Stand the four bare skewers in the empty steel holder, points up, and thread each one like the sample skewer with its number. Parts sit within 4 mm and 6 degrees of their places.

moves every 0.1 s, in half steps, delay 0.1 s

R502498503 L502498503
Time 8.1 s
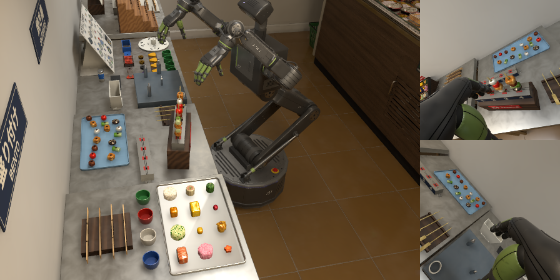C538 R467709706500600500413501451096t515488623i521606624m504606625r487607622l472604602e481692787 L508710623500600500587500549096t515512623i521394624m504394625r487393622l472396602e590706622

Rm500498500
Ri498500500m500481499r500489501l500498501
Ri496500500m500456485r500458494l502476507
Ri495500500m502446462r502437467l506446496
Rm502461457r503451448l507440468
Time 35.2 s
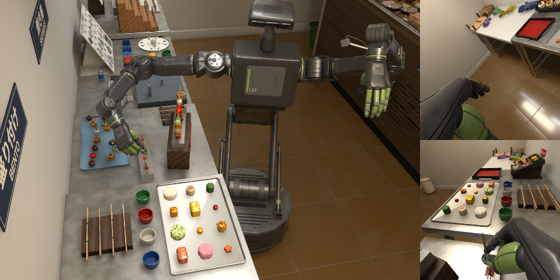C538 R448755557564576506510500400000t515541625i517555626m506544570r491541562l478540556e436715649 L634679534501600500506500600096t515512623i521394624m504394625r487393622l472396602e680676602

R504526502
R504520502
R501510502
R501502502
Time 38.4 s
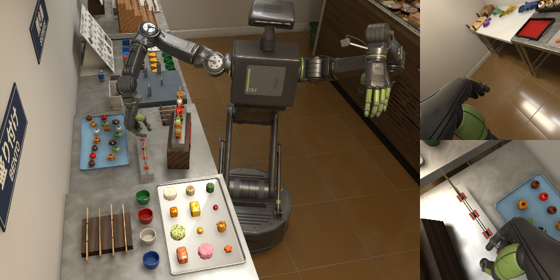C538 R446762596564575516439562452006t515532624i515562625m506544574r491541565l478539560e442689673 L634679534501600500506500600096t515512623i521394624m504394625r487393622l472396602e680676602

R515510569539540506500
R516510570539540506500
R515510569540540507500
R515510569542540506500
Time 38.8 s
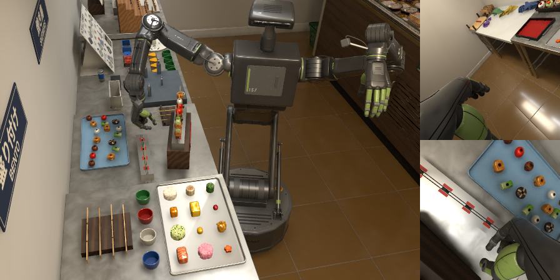C538 R449764611566573518427568492006t515532624i515562625m506544574r491541565l478539560e445680674 L635679534501600500506500600096t515512623i521394624m504394625r487393622l472396602e680676602

R515510569541540505500
R515508569539540506500
R514510570539540506500
R515510571539540506500
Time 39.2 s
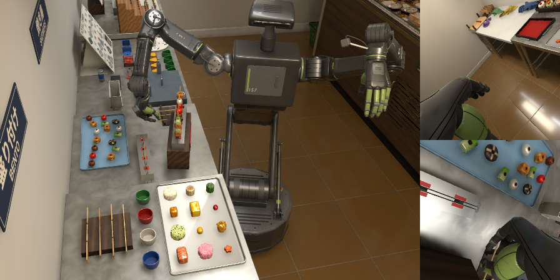C538 R452766626568570520428561534006t515532624i515562625m506544574r491541565l478539560e448674671 L635679534501600500506500600096t515512623i521394624m504394625r487393622l472396602e680676602

R516510570539540506500
R515510569540540507500
R514510570542540506500
R515510571541540505500
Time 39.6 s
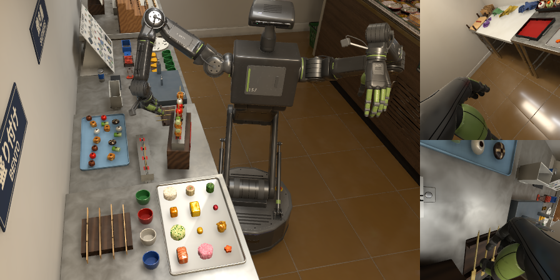C538 R455769641571568519441542569006t515532624i515562625m506544574r491541565l478539560e449670667 L635679534501600500506500600096t515512623i521394624m504394625r487393622l472396602e680676602

R515510571539540506500
R515510569539540506500
R514510567539538506500
R513508558532532506500
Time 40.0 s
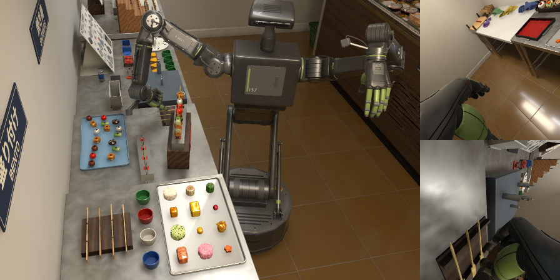C538 R459771656574565517465516592006t515532624i515562625m506544574r491541565l478539560e448670663 L635679534501600500506500600096t515512623i521394624m504394625r487393622l472396602e680676602

R510506546524524504500
R506502525514514503500
hold
hold
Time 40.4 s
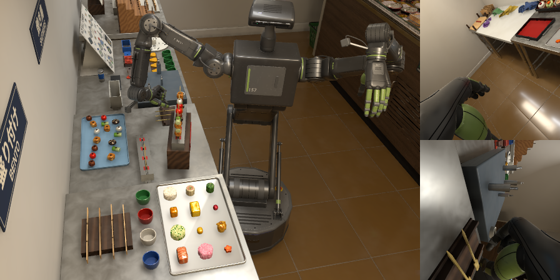C538 R460772664575565516479500598006t515532624i515562625m506544574r491541565l478539560e447672660 L634679534501600500506500600096t515512623i521394624m504394625r487393622l472396602e680676602

hold
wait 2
R502500499
hold
hold
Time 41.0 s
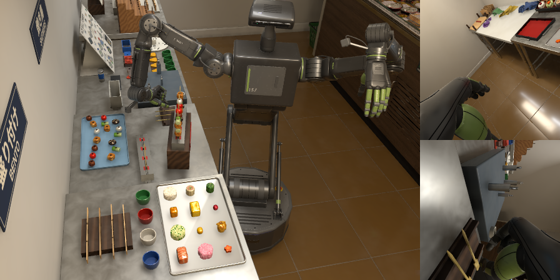C538 R460772664575565516479500598006t515532624i515562625m506544574r491541565l478539560e447672660 L635679534501600500506500600096t515512623i521394624m504394625r487393622l472396602e680676602

hold
R502510499
R502520499
R502528499
R500530500
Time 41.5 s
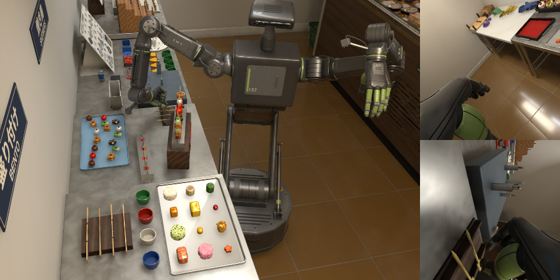C538 R460775663575565516479500598006t515532624i515562625m506544574r491541565l478539560e446674660 L635679534501600500506500600096t515512623i521394624m504394625r487393622l472396602e680676602

R500526500
R500518500
hold
R502500499500500500500
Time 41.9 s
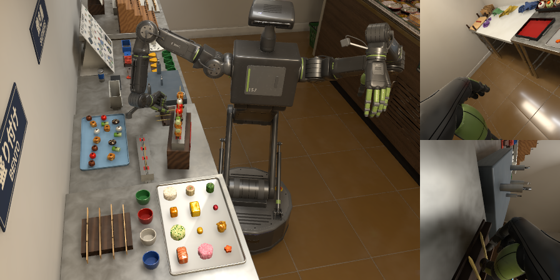C538 R460780663575565516479500598006t515532624i515562625m506544574r491541565l478539560e443679659 L634679534501600500506500600096t515512623i521394624m504394625r487393622l472396602e680676602

hold
hold
Rt500504500i501495500
hold
Rt500504500i501495500
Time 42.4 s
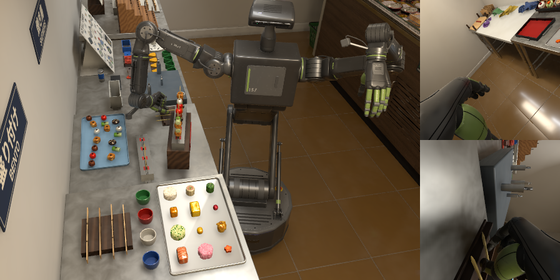C538 R460781663575565516479500598005t515533624i515561625m506544574r491541565l478539560e443679659 L635679534501600500506500600096t515512623i521394624m504394625r487393622l472396602e680676602

Rt500504500i500495500
Ri500495500
Rt500504500i501495500
Rt500504500
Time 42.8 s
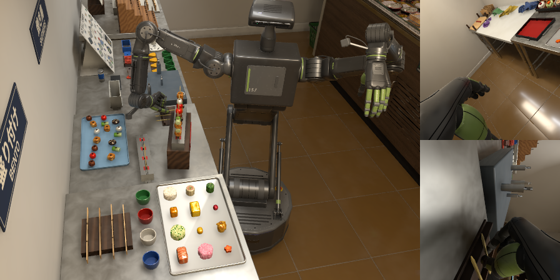C538 R460781663575565516479500598000t515538624i516555626m506544574r491541565l478539560e443679659 L634679534501600500506500600096t515512623i521394624m504394625r487393622l472396602e680676602

Rt500502499i500496498
Rt500502499i500496498m500500498r499500498l501500498
Rm500500497
Rt501503499m500500497r500500497l501500497
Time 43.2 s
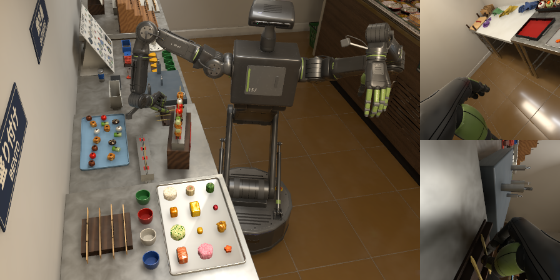C538 R460781663575565516479500598000t515538624i516553625m506544574r490541565l478539559e443679659 L634679534501600500506500600096t515512623i521394624m504394625r487393622l472396602e680676602

R501494502m500500497l500501498
R500474500
R500450496497498499500
R499434477489488498500
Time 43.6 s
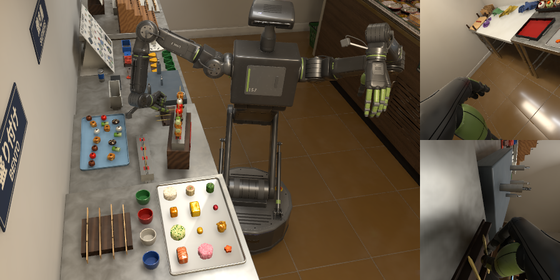C538 R460779663575565516479500598000t515538624i516553625m506544570r490541562l479540556e444677659 L634679534501600500506500600096t515512623i521394624m504394625r487393622l472396602e680676602

R496428453481478496500
R491428430471470495500
R487432416463464495500
R488434410460460493500
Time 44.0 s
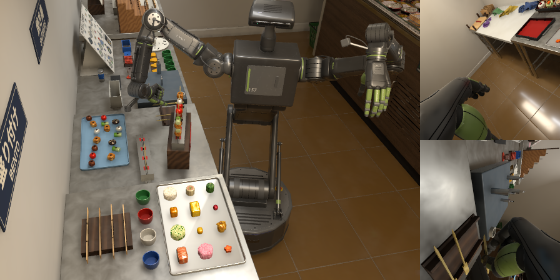C538 R459764654574565518465514593000t515538624i516553625m506544569r490541562l479540556e451667663 L635679534501600500506500600096t515512623i521394624m504394625r487393622l472396602e680676602

R487436409460458493500
R485436410460460493500
R486436412460460493500e499510524
R487444416460460493500
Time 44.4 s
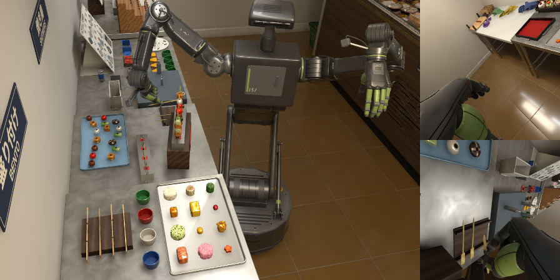C538 R455751635571567520441541570000t515538624i516553625m506544569r490541562l479540556e454663668 L635679534501600500506500600096t515512623i521394624m504394625r487393622l472396602e680676602

R488454422460460493500
R489470431458460494500
R492484439458460494500
R492494446461460494500
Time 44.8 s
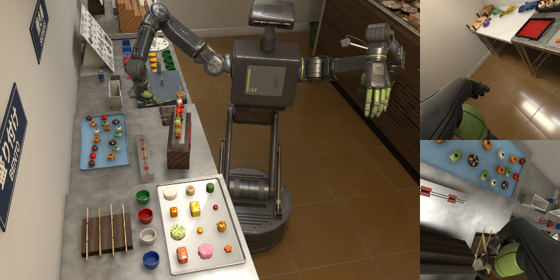C538 R452741618568570520428560534000t515538624i516553625m506544569r490541562l479540556e452668671 L635679534501600500506500600096t515512623i521394624m504394625r487393622l472396602e680676602

R492500450461460494500
R493506452458460494500
R494508454458460494500
R494510457459460495500
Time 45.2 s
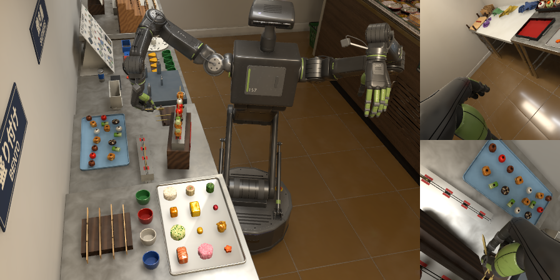C538 R450742607566573519427568492000t515538624i516553625m506544569r490541562l479540556e448676675 L635679534501600500506500600096t515512623i521394624m504394625r487393622l472396602e680676602

R495510458461460494500
R493510459461460494500
R492510458459460495500
R494512457459460495500
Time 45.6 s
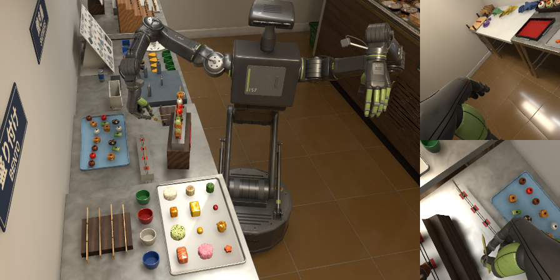C538 R449744597564575517439563452000t515538624i516553625m506544569r490541562l479540556e444685677 L634679534500600500506500600096t515512623i521394624m504394625r487393622l472396602e680676602

R494512457461458494500
R494510457461458494500
R494510457458460494500
R494510457458460494500
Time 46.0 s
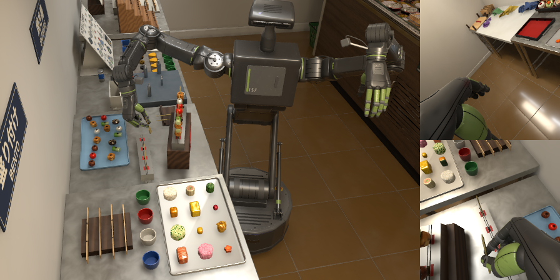C538 R447747588563576514462546420000t515538624i516553625m506544569r490541562l479540556e441694675 L634679534501600500506500600096t515512623i521394624m504394625r487393622l472396602e680676602

R494512457459460495500
R495512458459458495500
R493510459461460494500
R495508465466466495500
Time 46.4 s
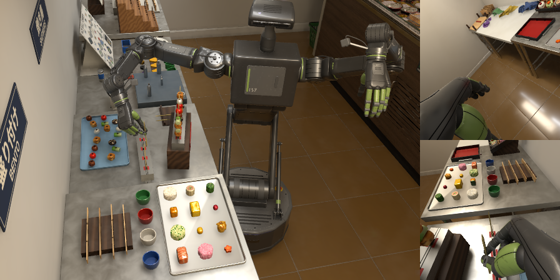C538 R445749578564577509490519402000t515538624i516553625m506544569r490541562l479540556e438703669 L634679534501600500506500600096t515512623i521394624m504394625r487393622l472396602e680676602

R497506473475474497500
R500502486486486500500
hold
hold
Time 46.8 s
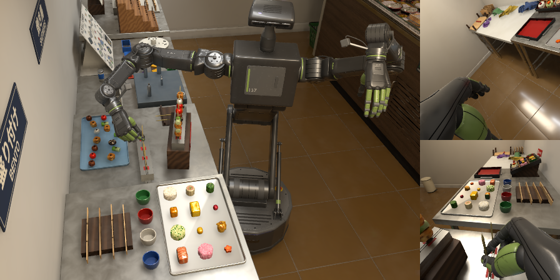C538 R444751572564576506510500400000t515538624i516553625m506544569r490541562l479540556e436708662 L634679534501600500506500600096t515512623i521394624m504394625r487393622l472396602e680676602

R502498503500500500500
hold
hold
hold
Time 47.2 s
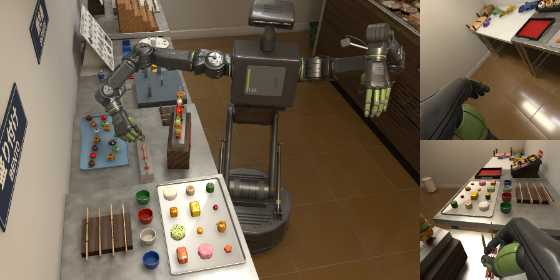C538 R444751572564576506510500400000t515538624i516553625m506544569r490541562l479540556e436708662 L634679534501600500506500600096t515512623i521394624m504394625r487393622l472396602e680676602

hold
R504496502
hold
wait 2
R503506501
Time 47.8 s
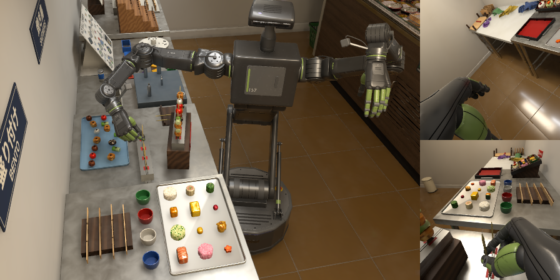C538 R444751572564576506510500400000t515538624i516553625m506544569r490541562l479540556e436708662 L634679534501600500506500600096t515512623i521394624m504394625r487393622l472396602e680676602

R504514500503500501500
R506514498
R503510498
R503510501
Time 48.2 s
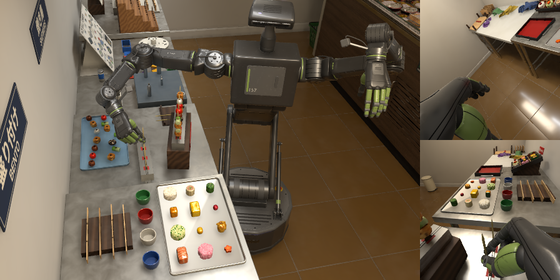C538 R445754572564576507510501400000t515538624i516553625m506544569r490541562l479540556e436708661 L634679534501600500506500600096t515512623i521394624m504394625r487393622l472396602e680676602

R501512502
hold
hold
hold
